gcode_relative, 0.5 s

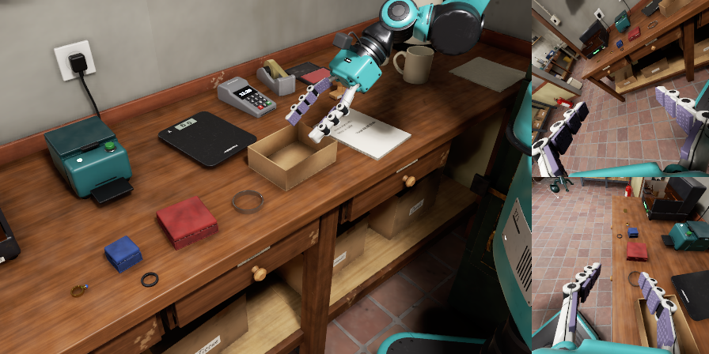R 503 -124 211, 62 49 -61, 56 -82 -9, 72. L 237 432 243, 81 -36 -47, -56 -72 -41, 116. Camera 476 630 674, 11 -78 -62, -99 -12 -2

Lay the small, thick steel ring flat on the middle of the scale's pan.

T1 G91 G1 X84.3 Y73.5 Z-38.4 A-5.9 B5.3 C0.0 S57.1
T2 G91 G1 X0.0 Y0.1 Z-0.6
